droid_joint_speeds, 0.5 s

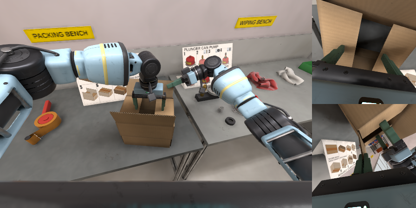R joints 70 20 -44 56 111 -82 -49, 568 -64 244, -10 90 -42, -93 7 37, 3. L joints 105 13 -104 83 100 -80 65, 470 30 194, 0 1 -100, 6 100 1, 110. Torso joints 520. Base. Head 0 45. Camera 88 0 596, 71 0 -71, 0 -100 0

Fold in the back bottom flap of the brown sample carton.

[-0.25, 0.24, 0.06, 0.75, -0.27, 0.40, -0.21, 1.00, 0.00, 0.00, 0.00, 0.00, 0.00, 0.00, 0.00, 0.00, 0.000, 0.000, 0.000, 0.000, 0.00, 0.00]
